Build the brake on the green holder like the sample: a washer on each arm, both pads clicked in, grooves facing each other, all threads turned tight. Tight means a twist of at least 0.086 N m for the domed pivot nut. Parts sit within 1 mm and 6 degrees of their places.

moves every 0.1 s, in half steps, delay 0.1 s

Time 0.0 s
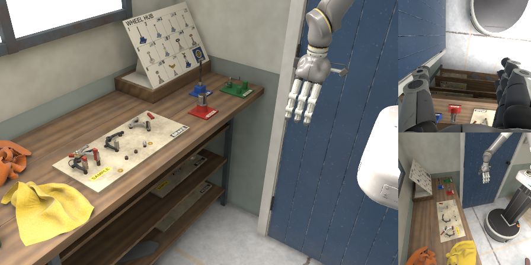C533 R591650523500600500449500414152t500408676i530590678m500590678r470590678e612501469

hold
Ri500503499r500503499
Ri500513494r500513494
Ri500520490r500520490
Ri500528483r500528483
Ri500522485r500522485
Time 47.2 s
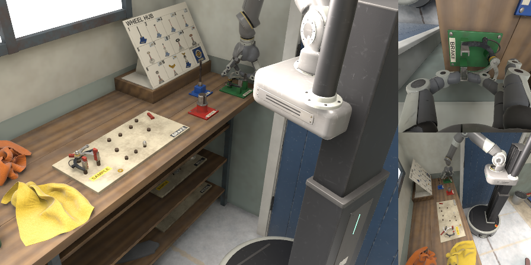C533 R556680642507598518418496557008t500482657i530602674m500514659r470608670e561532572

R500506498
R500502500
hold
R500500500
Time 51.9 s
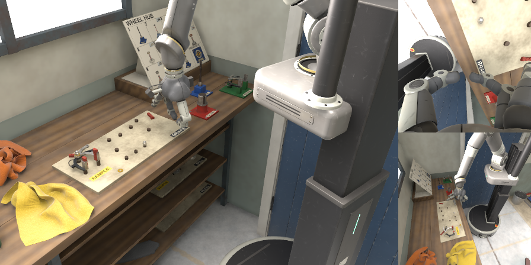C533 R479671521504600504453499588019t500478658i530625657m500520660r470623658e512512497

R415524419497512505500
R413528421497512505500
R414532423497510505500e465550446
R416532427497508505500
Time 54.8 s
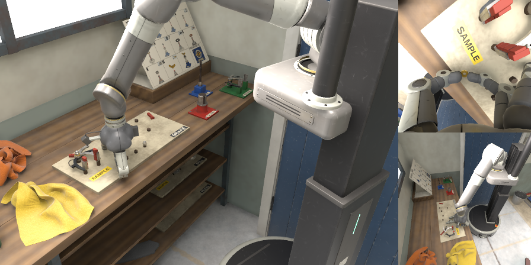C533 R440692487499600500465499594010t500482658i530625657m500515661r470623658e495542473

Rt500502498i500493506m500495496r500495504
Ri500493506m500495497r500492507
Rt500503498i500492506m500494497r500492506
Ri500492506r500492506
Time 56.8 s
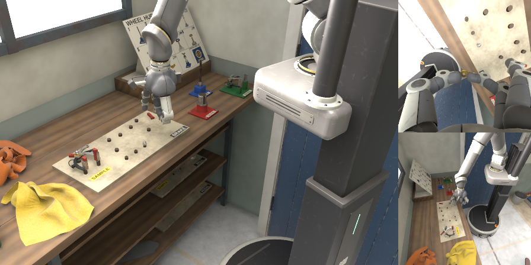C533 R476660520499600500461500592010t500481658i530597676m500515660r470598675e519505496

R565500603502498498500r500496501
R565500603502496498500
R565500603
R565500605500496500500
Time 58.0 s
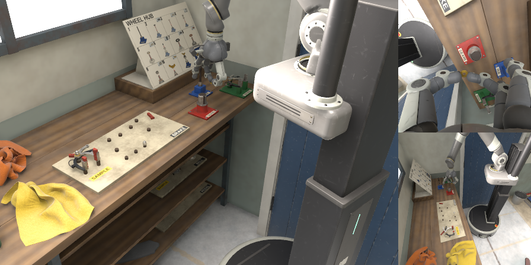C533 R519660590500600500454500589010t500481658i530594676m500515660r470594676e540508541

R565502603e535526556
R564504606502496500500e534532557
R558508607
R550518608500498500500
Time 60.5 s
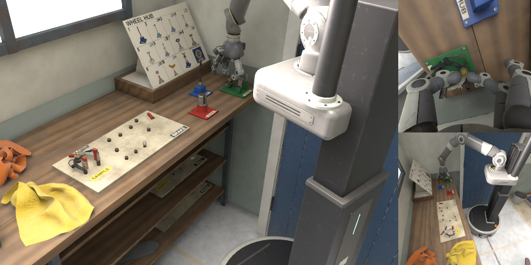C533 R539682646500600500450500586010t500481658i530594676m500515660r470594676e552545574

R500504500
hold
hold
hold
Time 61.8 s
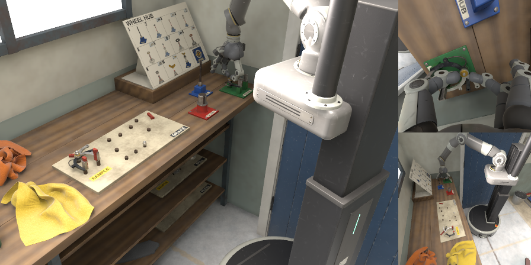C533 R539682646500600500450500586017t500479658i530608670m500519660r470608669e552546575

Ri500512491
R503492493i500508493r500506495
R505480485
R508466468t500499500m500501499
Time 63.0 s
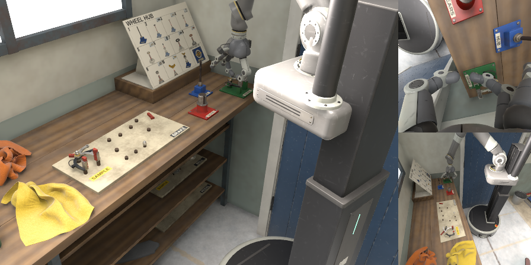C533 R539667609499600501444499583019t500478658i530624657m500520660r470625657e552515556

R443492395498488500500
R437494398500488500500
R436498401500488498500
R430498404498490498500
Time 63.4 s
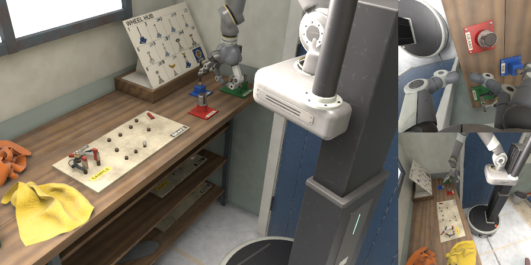C533 R526665583500600501436499577019t500478658i530624657m500520660r470625657e543506541

R425498407498490500500
R423498409498488500500
R422500411498488500500
R416504415500488500500
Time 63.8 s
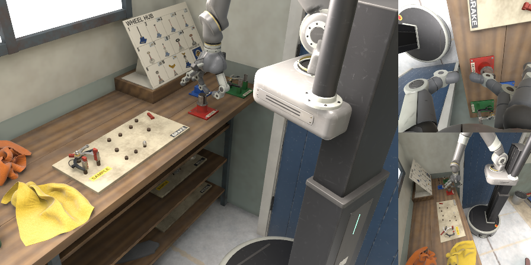C533 R509664562500600500430500571019t500478658i530624657m500520660r470625657e533505528

R414508417500488500500
R413510419500488500500e448516441
R412514424500488500500e448520443
R407518429500488502500e449528449
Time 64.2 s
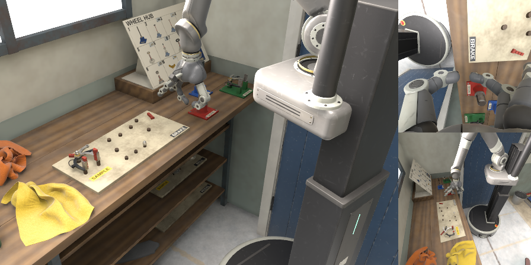C533 R490666543500600501424500565019t500478658i530624657m500520660r470625657e521508515

R404524435498490502500e448534453
R405528439498492500500e449542459
R410530444500492500500
R421534452
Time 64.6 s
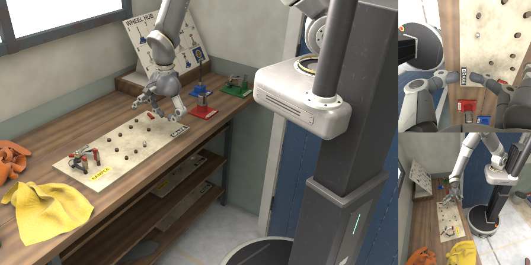C533 R469672529501600500419500559019t500478658i530624657m500520660r470625657e509518505

R435538462500498502500
R456540474
R479540488
R493530497
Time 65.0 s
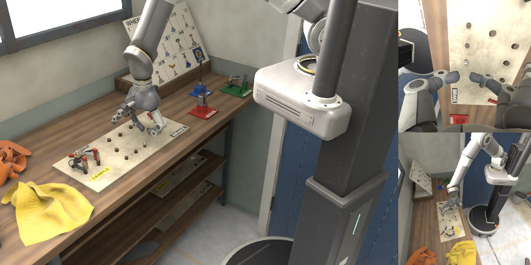C533 R456681521501600501418500557019t500478658i530624657m500520660r470625657e502527501

hold
R500500502
hold
hold
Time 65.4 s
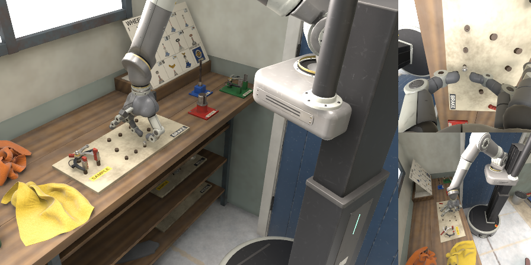C533 R456683521500600501418500557019t500478658i530624657m500520660r470625657e501529501

R500508500
R500516498
R500520500
R498520500
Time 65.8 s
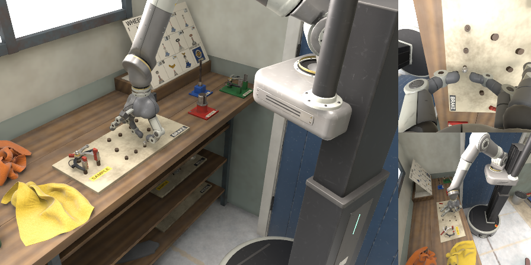C533 R456685521500600501418500557019t500478658i530624657m500520660r470625657e500530501

R500516500
R502512500
R502508500
R500502500
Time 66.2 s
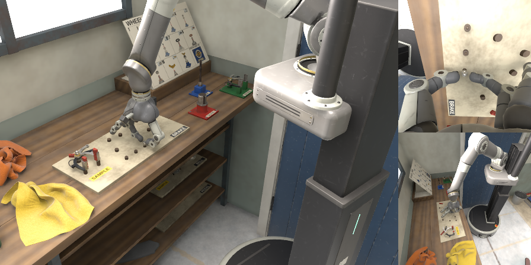C533 R456689521500600501418500557019t500478658i530624657m500520660r470625657e499533502

hold
Rt500504500m500496500
Rt500505500m500495500
Rm500495500
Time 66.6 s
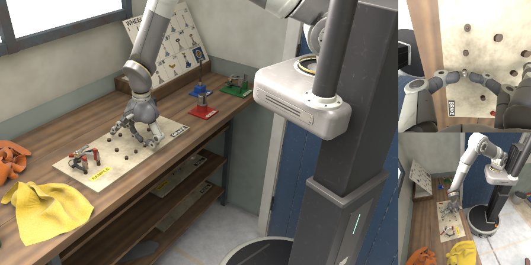C533 R456689521500600501418500557014t500480658i530624657m500517660r470625657e499533502

Rt500504500m500495500
Rt500503500m500495500
Rt500503500m500495500
Rt500499500m500498499
Rt500501498i500496504m500495496r500497503
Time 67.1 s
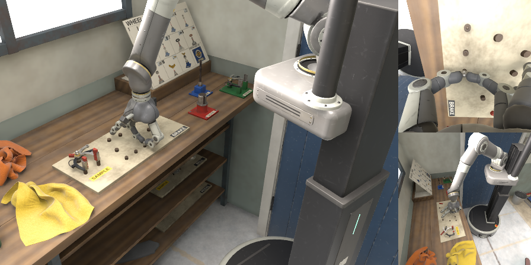C533 R455689521500600501418499557006t500483658i530624657m500513661r470625657e499533502

Rt500504497i500493506m500492495r500493506
Rt500505497i500493506m500492495r500493506
Rt500506497i500492506m500491495r500492506
Ri500492506r500492506
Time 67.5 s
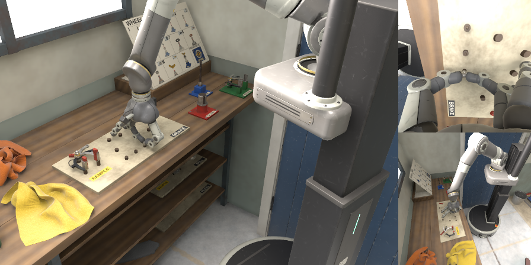C533 R455689521500600501418500557006t500483657i530618663m500512660r470618662e499533502

Ri500492506r500492506
Ri500492505r500492505
Ri500492505r500492505
Ri500492505r500493504
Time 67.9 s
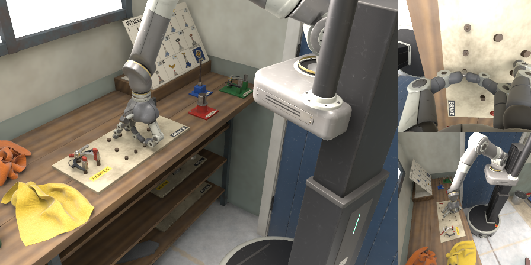C533 R455689521500600501418500557006t500483657i530610669m500513660r470610669e499533502

R500494500i500492505r500493504
R500488500
R502480502r500495503
R505474507
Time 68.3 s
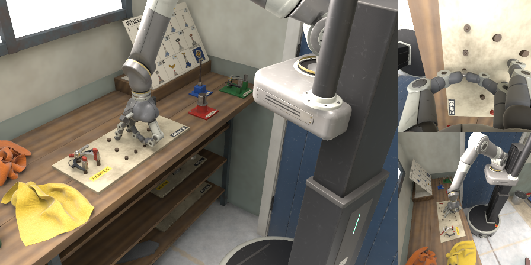C533 R455687521500600501418499557006t500483657i530600675m500513660r470601674e500531502

R517458525500498500500
R529446545500494500500
R546440566498486500500
R557440581498476500500
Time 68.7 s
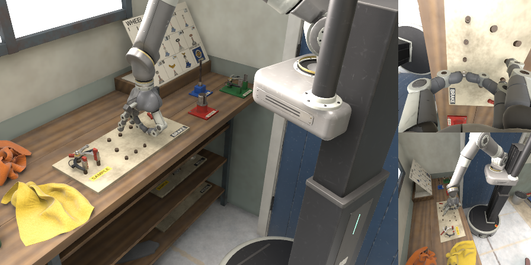C533 R460678528499600501416499554006t500483657i530599675m500513660r470599675e507521508

R562444590500462500500
R566448595500452498500
R566456597500446498500
R566464599500440498500
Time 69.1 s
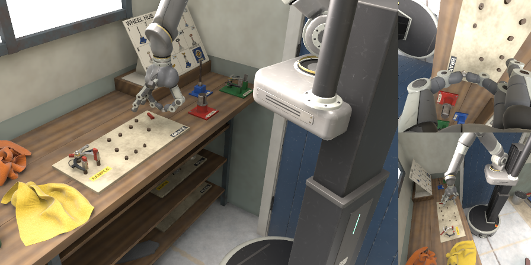C533 R474665548499600500403499525006t500483657i530599675m500513660r470598675e522511524

R568472599500440498500
R569478603500440500500
R569488603500440500500
R569494605502440500500e557506562
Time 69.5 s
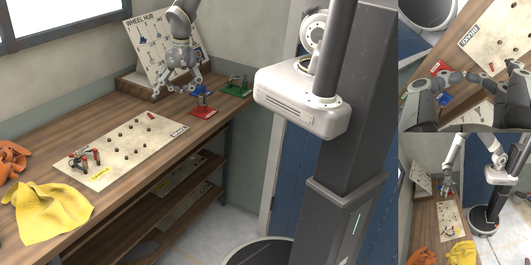C533 R487660568499600500401499484006t500483657i530599675m500513660r470599675e533509536

R569498603502440500500e557512560
R571502602500440498500e561518561
R571508604500440498500
R569512603502440500500
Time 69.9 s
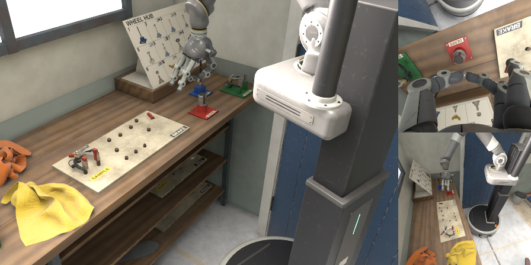C533 R505659594500600500423500436006t500483657i530599675m500513660r470598675e551513554

R569518601502438500500
R568522599500440500500
R569530601500442500500
R566536599502446500500
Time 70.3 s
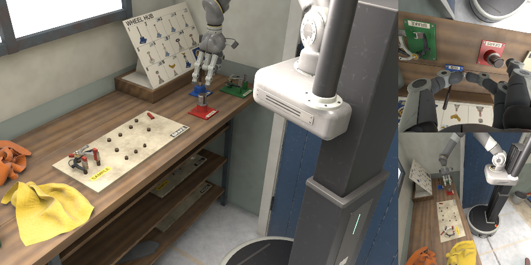C533 R520664617500600499460500408006t500483657i530599675m500513660r470598675e565524567

R563538592502458502500
R557538583502468502500
R549536572502480500500
R538532558502490500500
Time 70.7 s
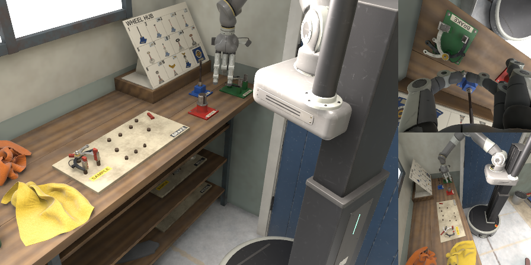C533 R534672637500600500489500401006t500483657i530599675m500513660r470598675e574538577

R524530538
R512526520
R506516509
hold
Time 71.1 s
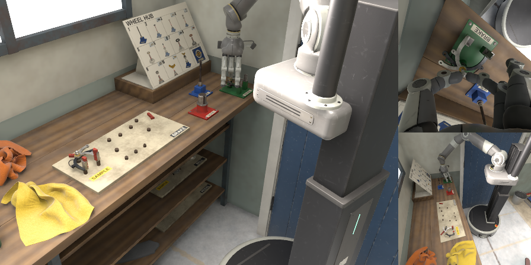C533 R539679645500600500492500400006t500483657i530599675m500513660r470598675e575545580

hold
hold
hold
R498502500t500506497i500500499m500489494r500500499
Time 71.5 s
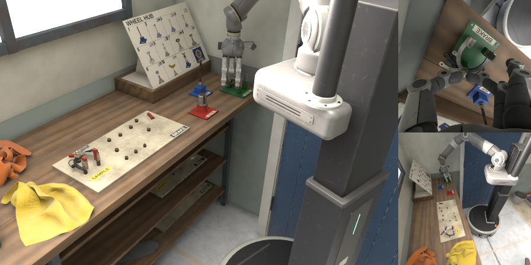C533 R539679645500600500492500400006t500483657i530599675m500513660r470598675e575544580

R496502501t500507497m500487493
R498504500t500507496i500499500r500499500
R500506500t500508496i500496501m500486492r500497501
R500506500
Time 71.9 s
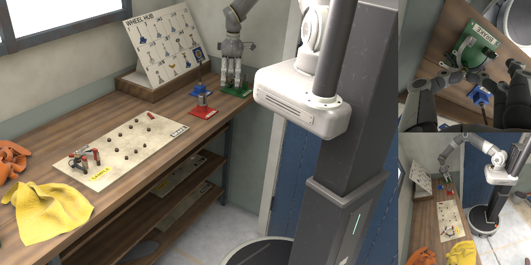C533 R538680645500600500492500400005t500483657i530597675m500512660r470597675e575545580

hold
R500502500
R500502500500504500500
R500502500498526500500
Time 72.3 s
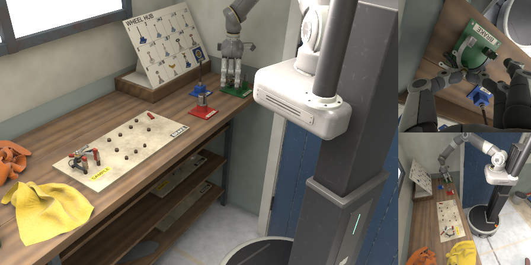C533 R538680645500600501490501400005t500483658i530594676m500512660r470595676e575545580

R498502500498552500500
R498502500500576500500
R498502500500592500500
R498502500500600500500
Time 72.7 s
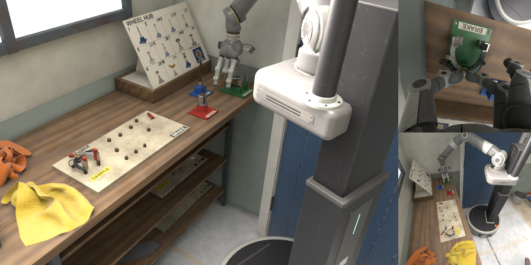C533 R538680645500600500440500420005t500483658i530594676m500512660r470595676e570545579

R498502500500600500500
R498502500500600500500
R498502500500602500500
R498502502500602500500
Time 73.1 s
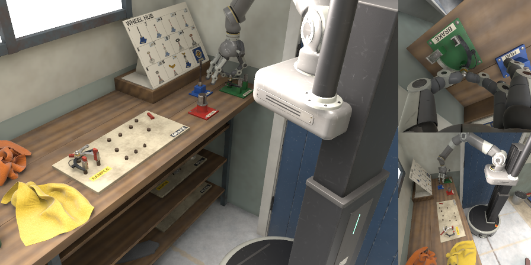C533 R538680645500600500403500476005t500483658i530594676m500512660r470595676e565544578

R498502502500602500500
R498502500500602500500e459502490
R498502500500600500500
R498502500500598500500
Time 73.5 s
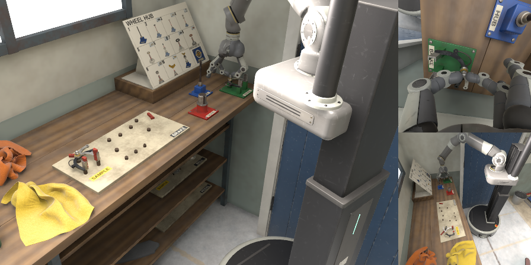C533 R538680646500600500420500560005t500483658i530594676m500512660r470595676e555544575

R498502500500590500500
R498502500500574500500
R498502500502554500500
R498502500502528500500
